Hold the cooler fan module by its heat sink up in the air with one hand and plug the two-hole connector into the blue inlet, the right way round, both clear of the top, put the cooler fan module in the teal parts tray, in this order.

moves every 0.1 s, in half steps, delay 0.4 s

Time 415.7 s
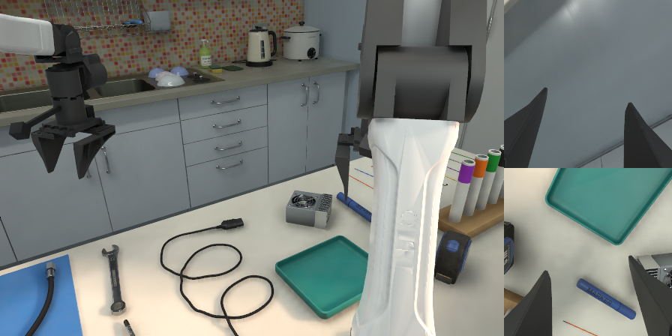C526 R547578374499600497403499525075 L403580410500600498403500525075

hold
R500500502500506500500 L508500499502502498500
R497502506500512502500 L521502498505508497495
R494502513497522504500 L538504494507514493500
R489504518497532504500 L554504491510520492497
R488506522497540504500 L567504489512524490500
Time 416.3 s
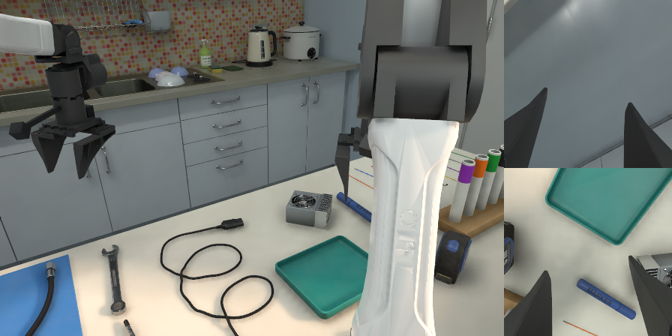C526 R547578374499600497403499525075 L403580410500600498403500525075

R488506522497544504500 L571506490512526490496
R487504526497544504500 L569508488512526488500
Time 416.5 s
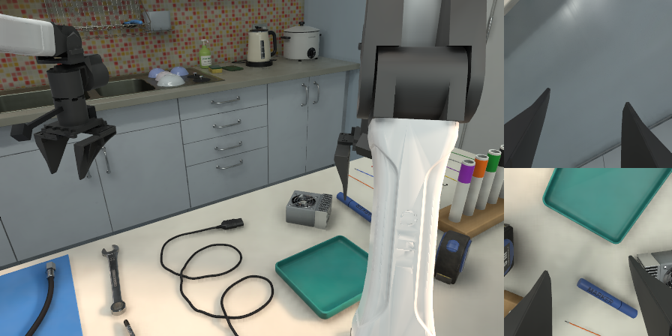C526 R546578374498600497404499529075 L405580410501600499404501528070

R485504526497544504500 L568510485512526488497
R485506526497544504500 L568510485512526488500
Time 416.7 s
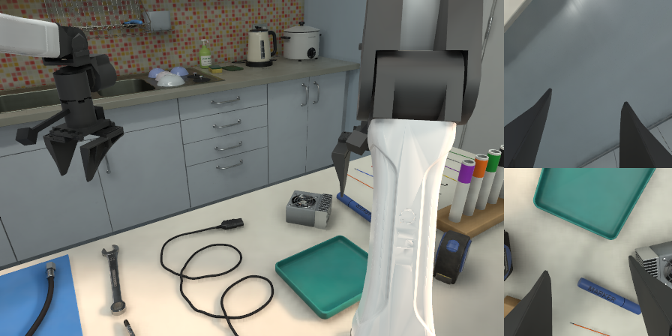C526 R545578376496600496408498540075 L411581409504600502406503534067

R485506526497544506500 L571508486512526488496
R485506526497542506500 L571508488512526488500
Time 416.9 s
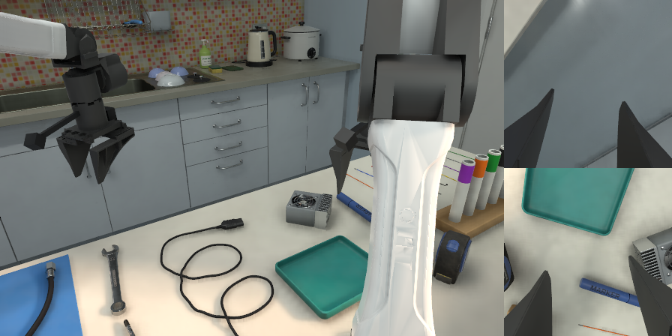C526 R544578378495600496415498553075 L418582408508600505409505542063

R487506528497544504500 L571508488512526488497
R487506528497544504500 L571508488512526490500
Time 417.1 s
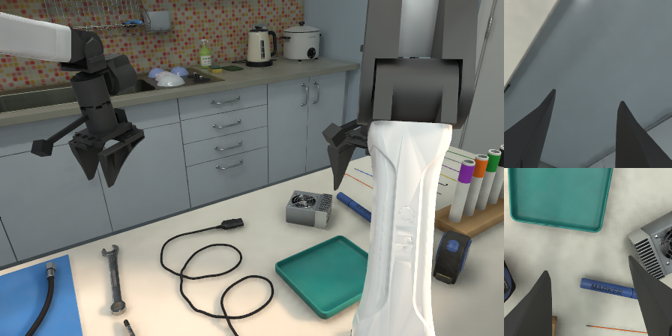C526 R543579381493600497423497564075 L424583407512599508413506550060

R487506526497544504500 L569508488512526490496
R486506524497542506500 L569510488512526490500
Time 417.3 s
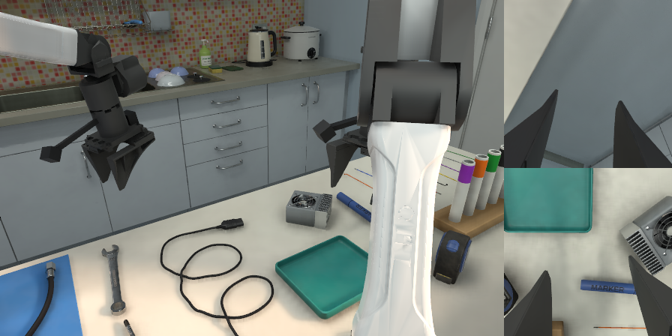C526 R541579383491600497433496574075 L431584406517598511418508557056

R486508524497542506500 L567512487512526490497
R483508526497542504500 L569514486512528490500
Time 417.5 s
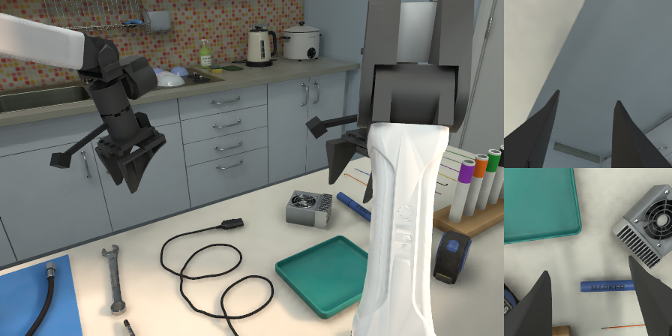C526 R540580386490600498444496583075 L437585404521597513423508564053

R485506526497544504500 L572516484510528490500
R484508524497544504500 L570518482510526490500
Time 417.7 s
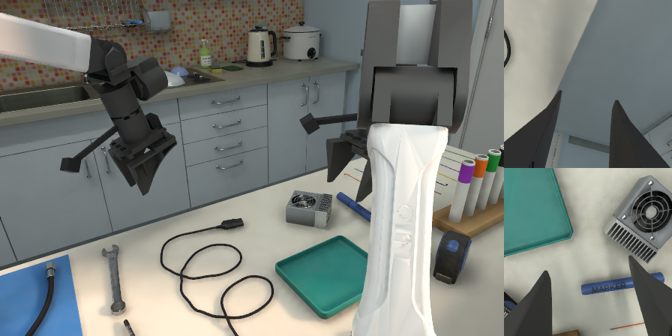C526 R538580388489599498456496590075 L444585403526596515429508570049

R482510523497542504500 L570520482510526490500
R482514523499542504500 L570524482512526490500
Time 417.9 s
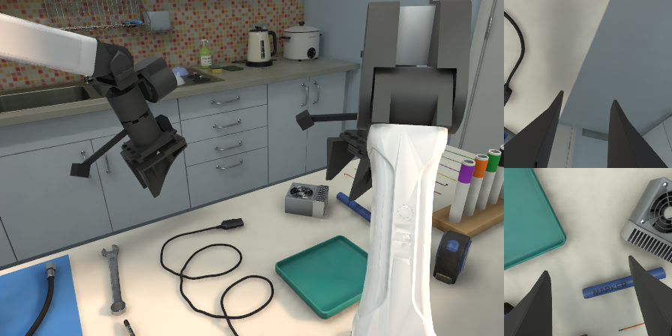C526 R537580391487599500469496595075 L450586402530594516436507576046

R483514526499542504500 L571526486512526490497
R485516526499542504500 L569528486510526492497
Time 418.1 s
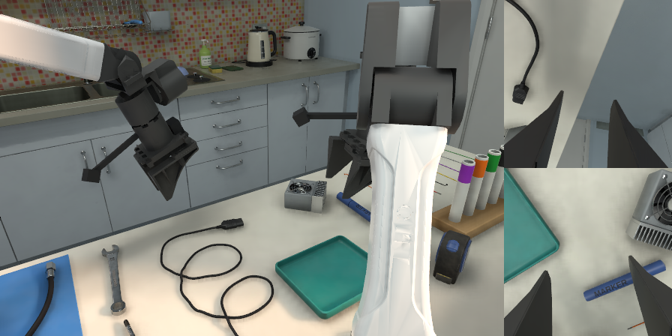C526 R536581393486599501483497599075 L457587401535592517443507582046

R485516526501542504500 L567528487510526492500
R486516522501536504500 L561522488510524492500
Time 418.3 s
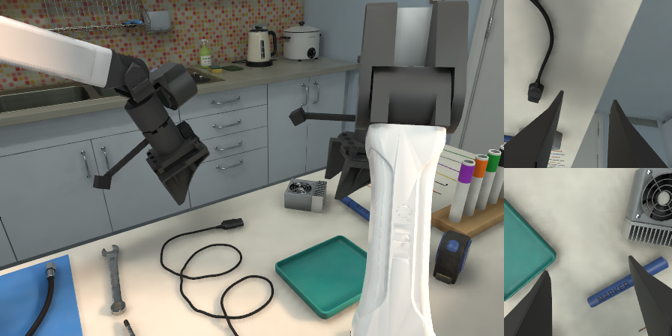C526 R534582395486599501497498600075 L463589399540590517450506586046

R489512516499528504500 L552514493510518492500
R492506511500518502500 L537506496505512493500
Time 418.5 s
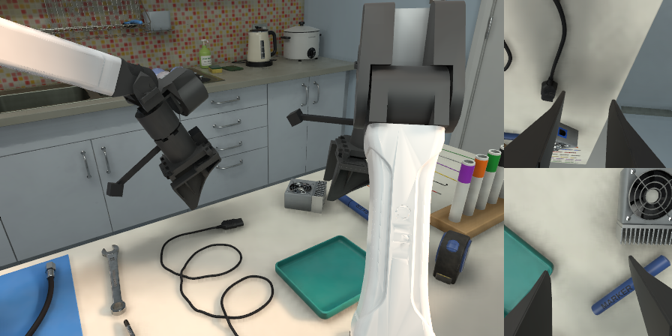C526 R533584397485599503511499599075 L470591398545588518457504590043

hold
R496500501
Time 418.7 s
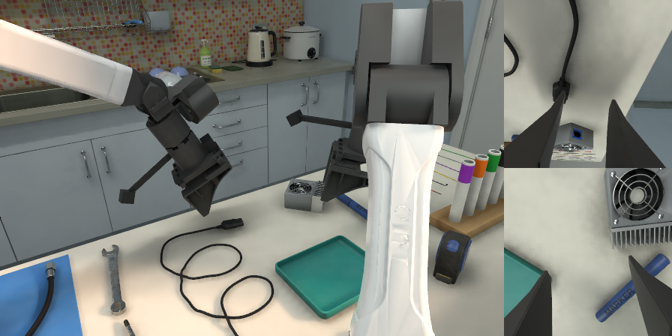C526 R532586400484599505524499597075 L476593397548586516465502593043

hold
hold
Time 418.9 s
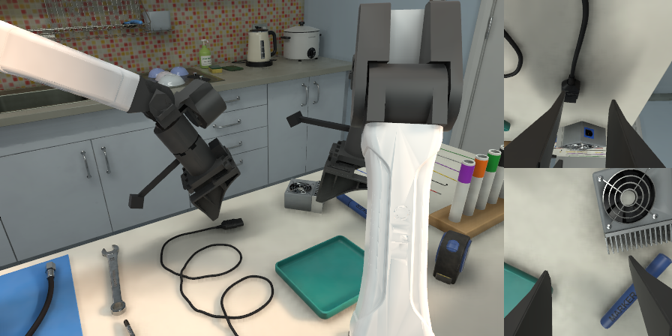C526 R531587401484598506532500595075 L480594396551585516469500595043

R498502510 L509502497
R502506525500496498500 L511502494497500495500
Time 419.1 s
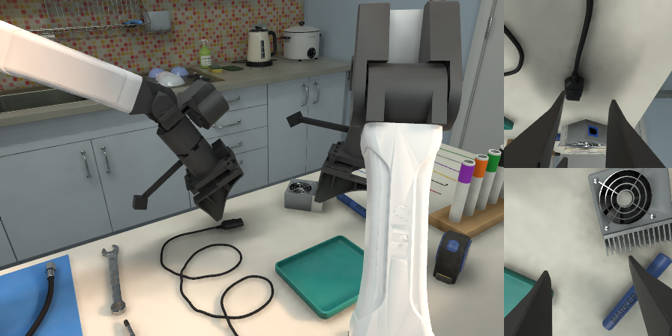C526 R531588401484598506534500594075 L481594396552584516470500596043

R504510545502494498500 L516502491493498493500
R508514560502492498500 L519504487491496492500
R508514556502492498500 L517506487491496492500
R504510545500492498500 L514506488491498494500
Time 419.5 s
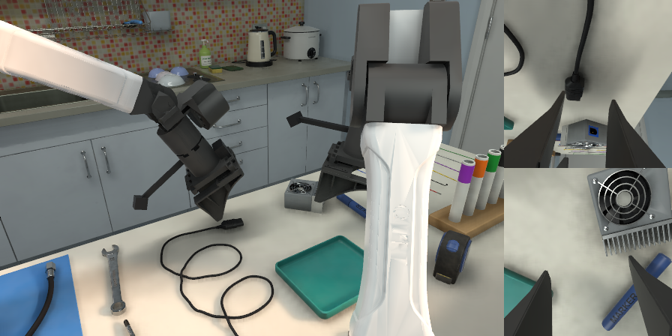C526 R531588402484598506534500594075 L481594396552584516471500596043

R499506526 L510508490492500497500
hold
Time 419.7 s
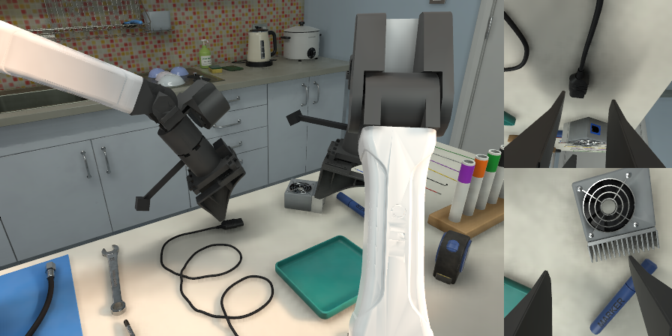C526 R532589407484599507532498595075 L483594395554583514470503595043

R500504502
hold
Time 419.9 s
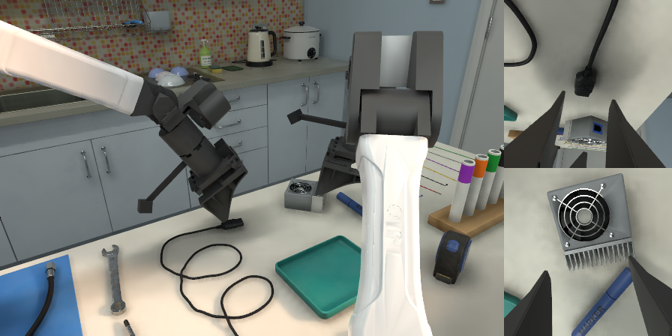C526 R533590412485599508530497595075 L484594394556582513469506595043

hold
R498508498 L504508499
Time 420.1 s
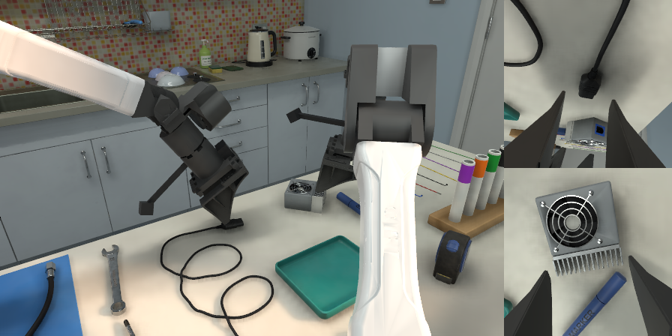C526 R533590415485599508529497596075 L485595393557582511468509594043

R499516496496500499500 L504512501
R494524497 L507518497498500498500
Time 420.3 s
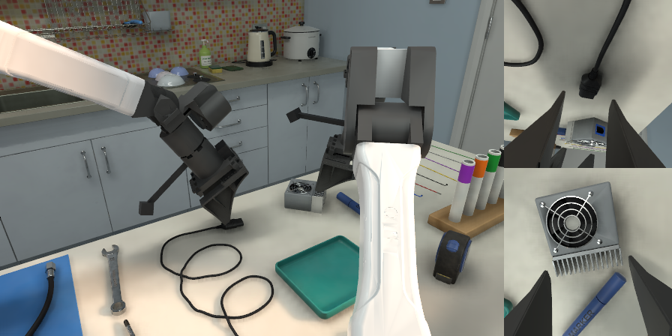C526 R533590415485599507529497596075 L485595393557582511468509594043

R498528498 L507524495
R498534502 L507526495
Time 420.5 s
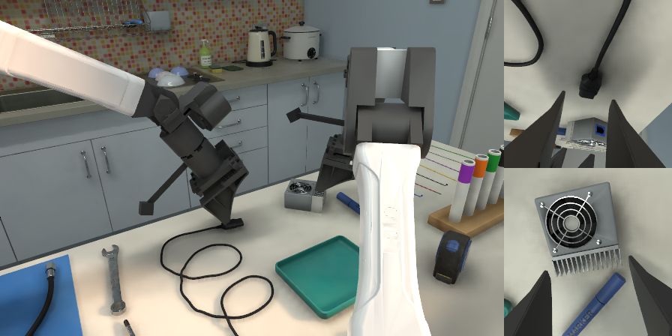C526 R533590415485599508529497596075 L485595393557582511468509594043

R498542500 L504526499
R498542502 L502522498
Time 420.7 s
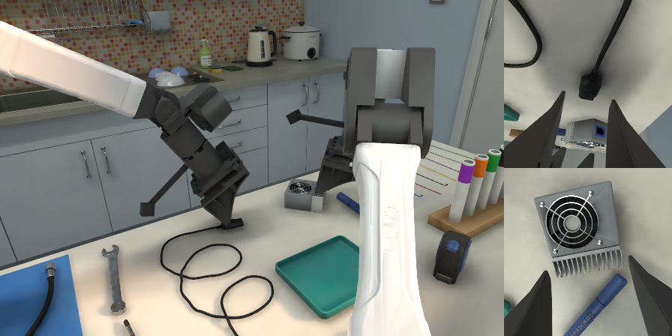C526 R533591415485599506529498596075 L485596394557581511468509594043

R496542497 L502518498
R496530497498500498500 L503514496
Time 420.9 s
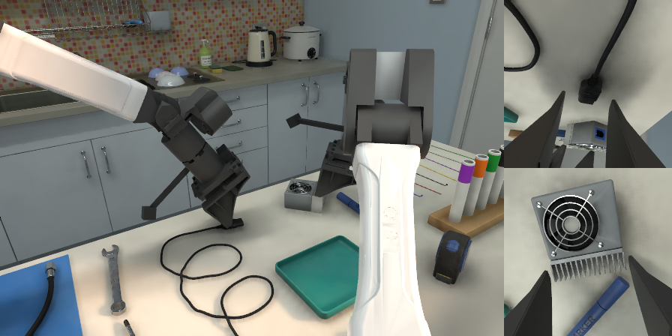C526 R533594415485599506529499596075 L486597393558581511468509594043

R498518498 L501510496
hold
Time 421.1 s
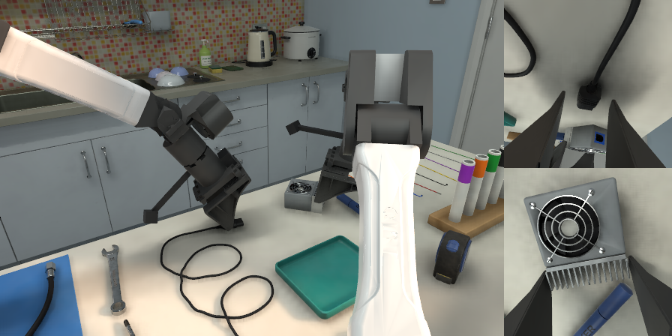C526 R533597415485599506529499596075 L486599394558581512468509594043

hold
R498502500500500500460 L501506496500500502460
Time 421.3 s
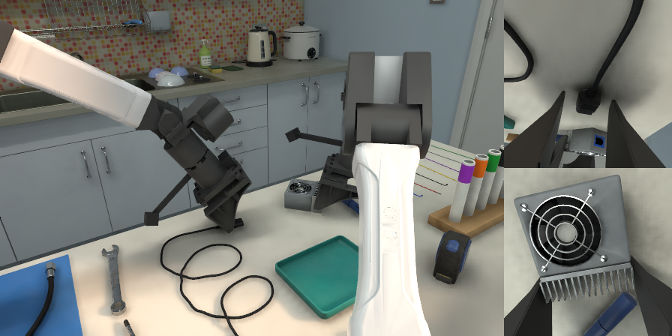C526 R533601415485599506529499596075 L486600394558581512468509594043

R498502500500500500460 L501506496500500502460
R496504499498500500460 L501506496498500500461
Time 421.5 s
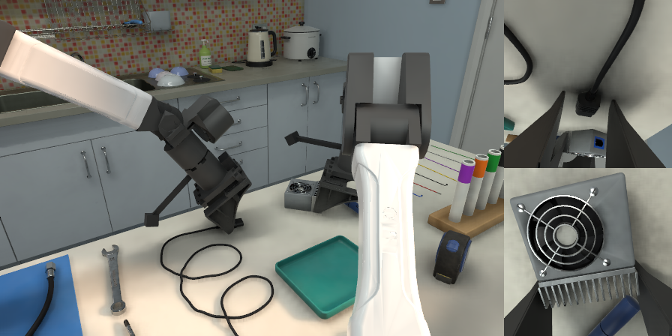C526 R533602415485599505529499596075 L486601394558581512468509594043

R498504500498500500490
R496502499500500500490
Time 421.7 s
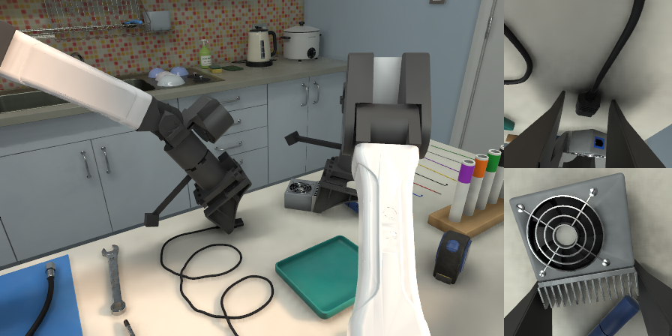C526 R533602415485599505529499596073 L486601394557581512468509594043

R498502500500500500490
hold
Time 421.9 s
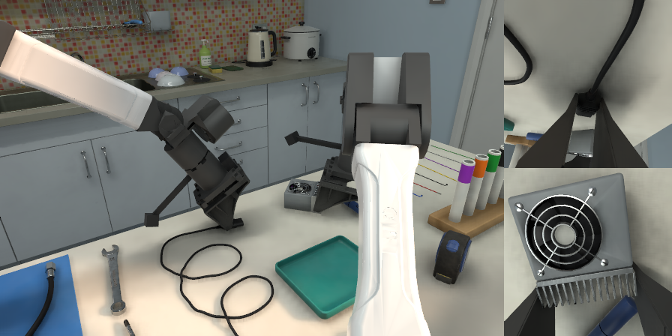C526 R533602415485599505529499596070 L486601394557581512468509594020

hold
R500502500
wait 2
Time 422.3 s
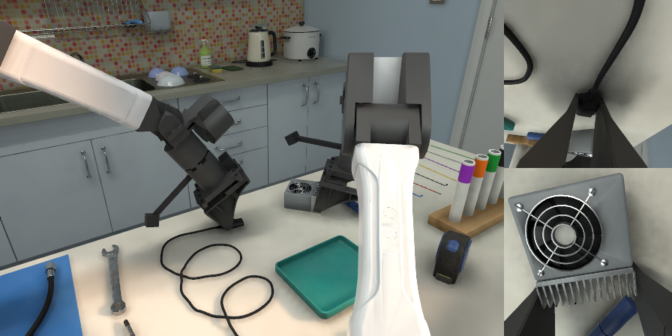C526 R533602415485599505529499596070 L486601394558581512468509594019

R494482501502500500500 L500486498
R494464501504498503500 L498466498496498497500
R490450500510496504500 L500450490489496494500
R480436501517494507500 L498440486483494491500
R477430494527492511500 L495438485476490488500
R471432489534488516500 L491444482468488486500
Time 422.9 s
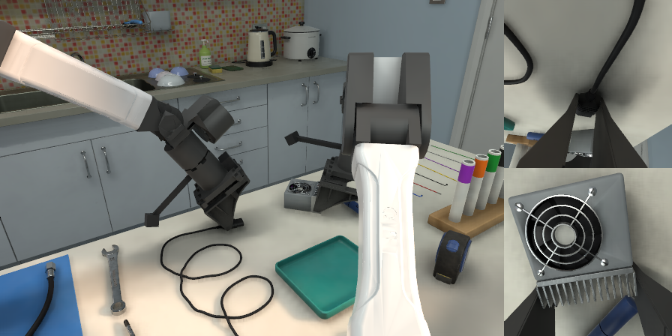C526 R533602415485599505529499596070 L486600394558581512468509594019

R462438485535486518500 L488454478464486488500
R460444485535486518500 L486460473462486487500
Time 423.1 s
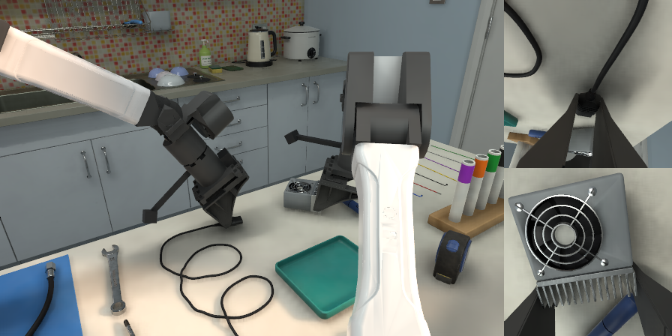C526 R532600414485599505528500596070 L485597393557581509467513594019

R460448483535486518500 L489460472462486487500
R462448483535486518500 L488458474462486487500
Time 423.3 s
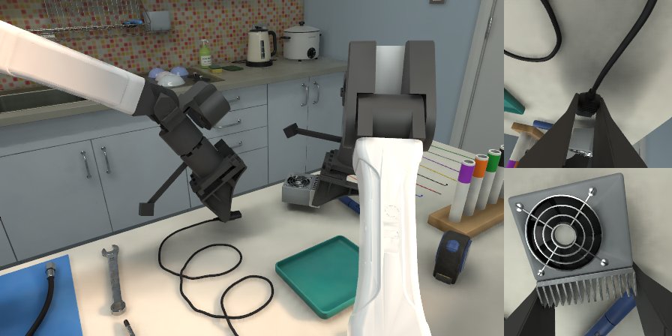C526 R531595413483598510526495596070 L485592391560580505465521591019

R458450483537486519500 L488462474462486487500
R462454483537486519500 L486466473464486486500
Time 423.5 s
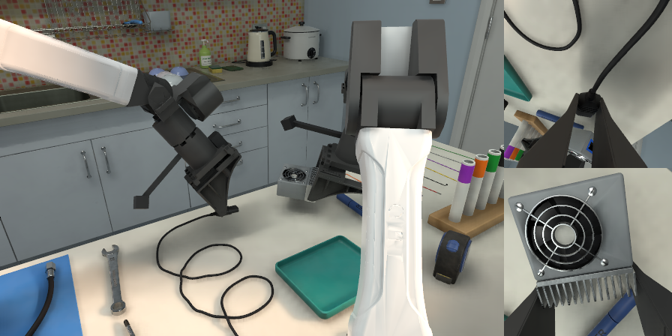C526 R528591411477595519523486596070 L484589389562578498462533587019

R462460483537486519500 L486468473464486486500
R460464485537484519500 L488468476462486485500
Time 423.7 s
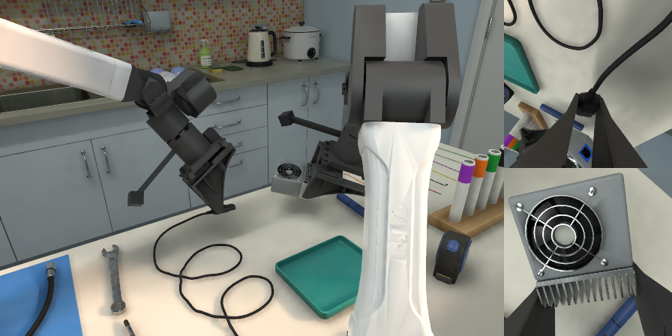C526 R525588409472592527519478596070 L483585387565575491459544580019

R460464483537484519500 L488468476462486487500
R461462481537484519500 L486468475462486487500
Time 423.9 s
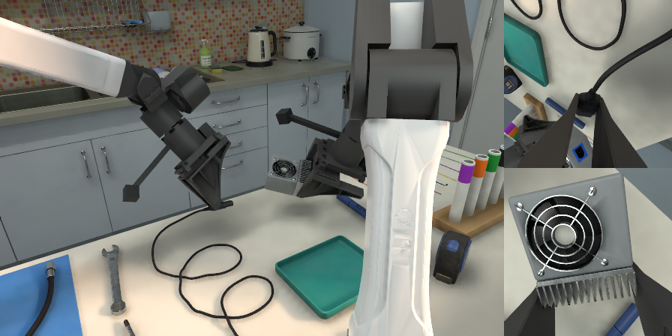C526 R521585407466588535516469594070 L482582384569571485458556572019

R461462481539484519500 L486466475462486485500
R461462481539484521500 L488466476464486486500
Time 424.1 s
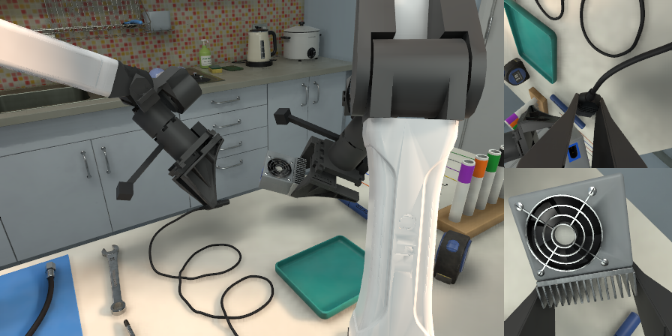C526 R518583405461582541514461591070 L480580382572566480457565563019

R459462479537484521500 L488466476464486486500
R459462479537484519500 L486468475462486487500
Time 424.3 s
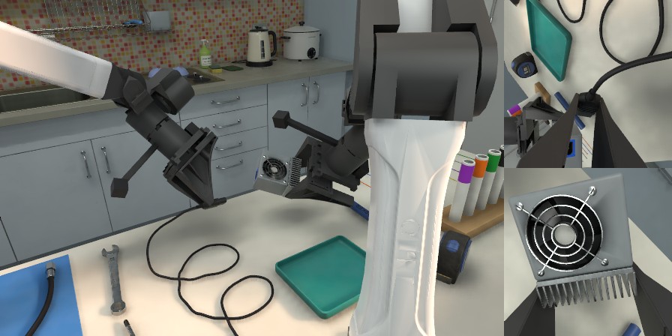C526 R514582403455576547512453587070 L479577380576561476457574552019

R457460478537482519500 L486468475462486487500
R459460477537482519500 L488468478464488486500
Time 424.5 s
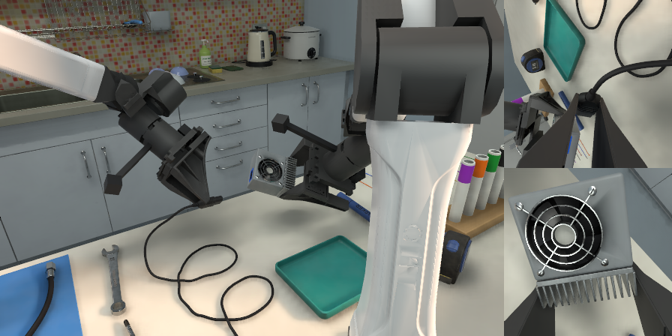C526 R511580401450568553511445582070 L478575377579554472458582540019

R459464477535484518500 L488468478464488486500
R462468475533484518500 L486470477462488485500
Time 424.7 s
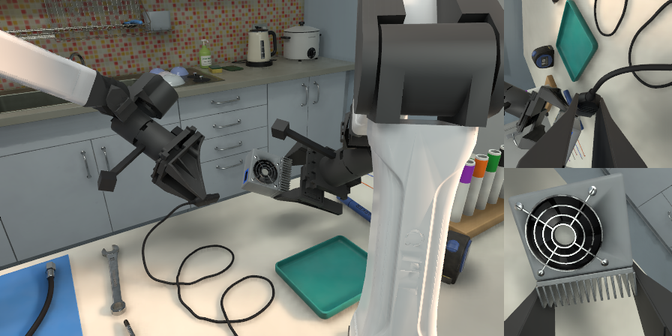C526 R508579399444560557511437577070 L477572375583548470460587528019

R462466473533484518500 L486472475464488488500
R464466475533482518500 L486472473464488488500
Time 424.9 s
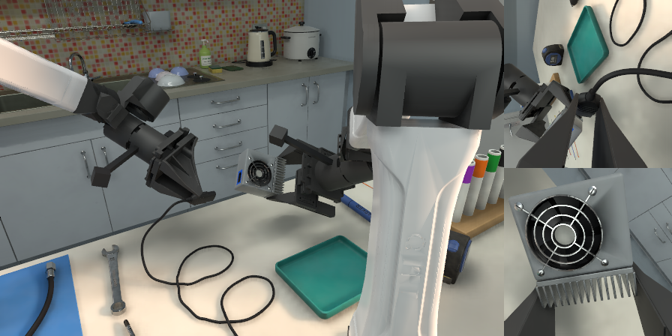C526 R505578397439551560511430570070 L475569373586541468462591514019

R466470476531484518500 L486472473468490488500
R470474476528486515500 L486474477469490491500
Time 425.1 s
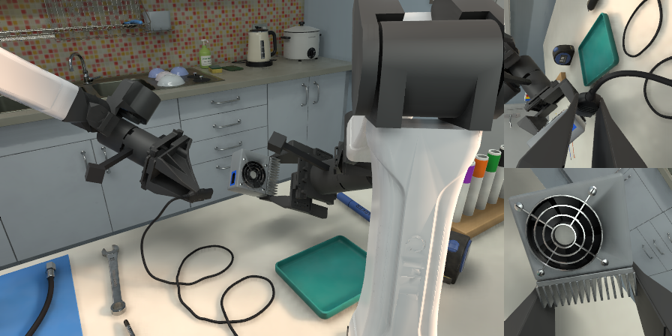C526 R502576396435544562511425565070 L475567371588535468465593505019

R475476477522488512500 L487478483475492492500
R481478482517488509500 L488482486483494493500
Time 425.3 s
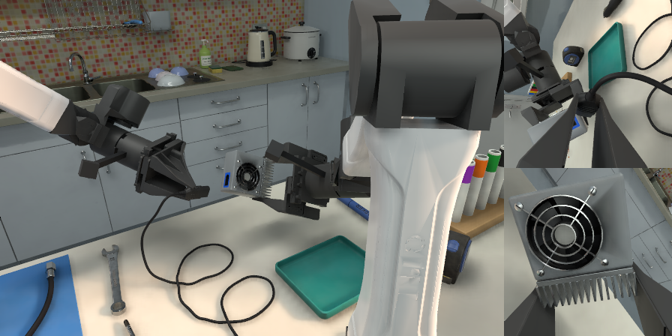C526 R498575393430533563513419557070 L473565369591526468469594488019

R488482488511492506500 L494488489490498496500
hold
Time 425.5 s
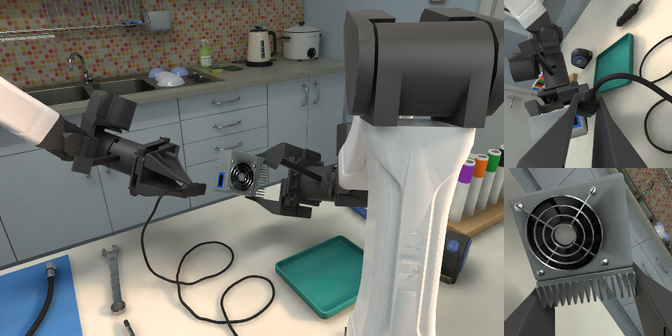C526 R496573392427525563514415551070 L473563367593520469472594479019

R495490495
hold
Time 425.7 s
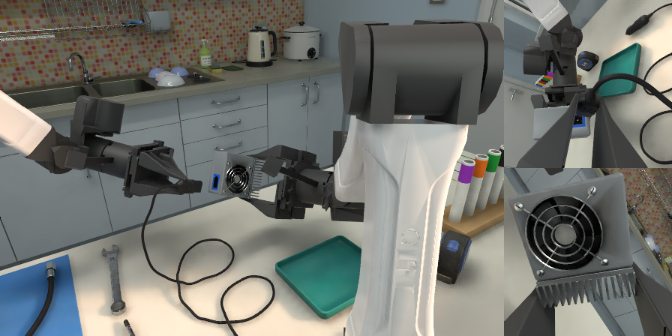C526 R493571389423516562516411543070 L471560365595514471477591467019

L500498498
R496490499508498503500 L503498507496502497500
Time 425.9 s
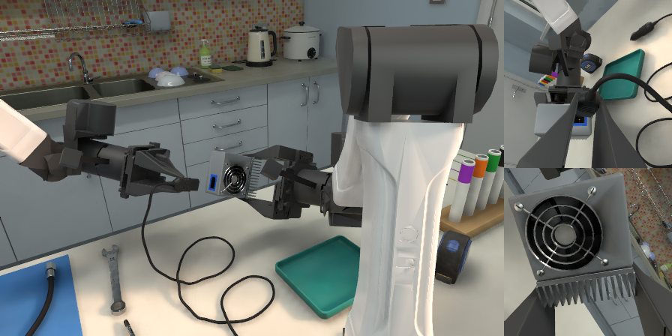C526 R492571388422513561517410541070 L471559364595511472478590463019

R495490503511500506500 L507500516493504495500
R495488503511500506500 L513504520490506496500
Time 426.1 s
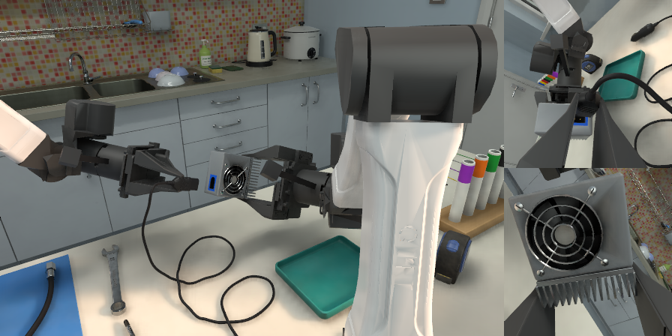C526 R492571388422513561517410541070 L471559364595511472478590462019

R498486502511500504500 L516506525490506496500
R498486502510500504500 L515504521
L514504513496504497500
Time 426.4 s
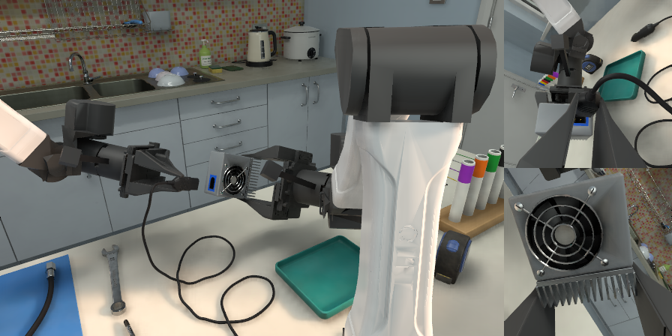C526 R492571388422513561517410540070 L471559365595511472478590462019

hold
hold
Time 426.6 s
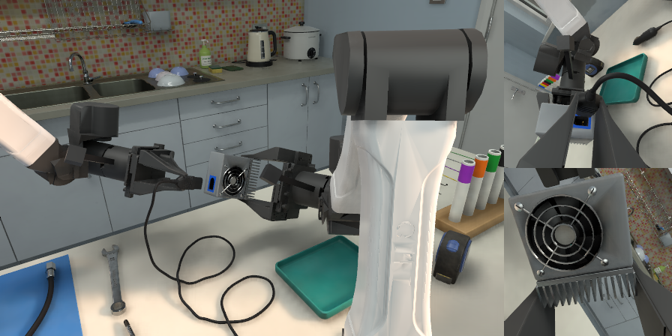C526 R492571389422509562519409537070 L472560366595508470479589459019

hold
L499500504500500500500
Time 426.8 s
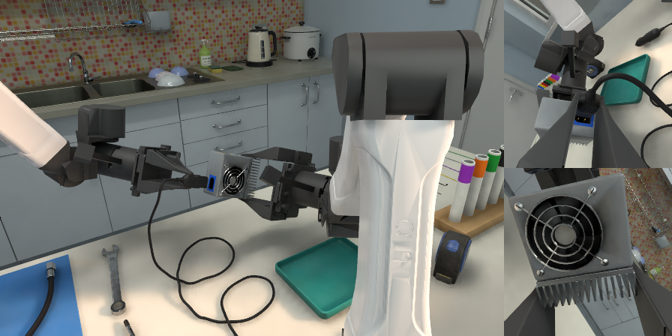C526 R492570389422508562519408535070 L474560368594507468479588457019

L501502508502498502500
hold
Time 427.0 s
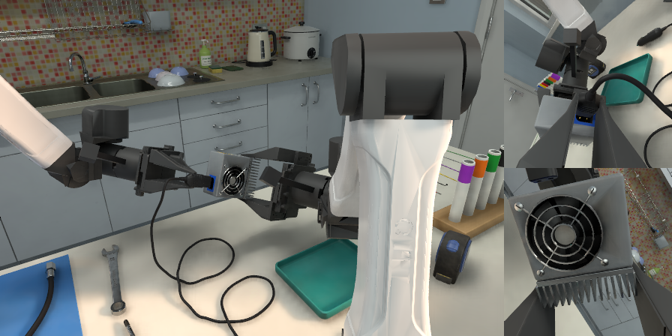C526 R492570389422507562519408535070 L474561369594506467479588457019

L499502506500498502500
L499498504
hold
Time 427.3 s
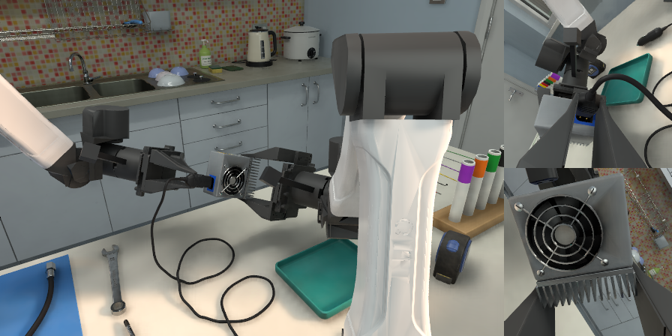C526 R492570389422507562519408535070 L474561369594506468479588457019

hold
L501500506
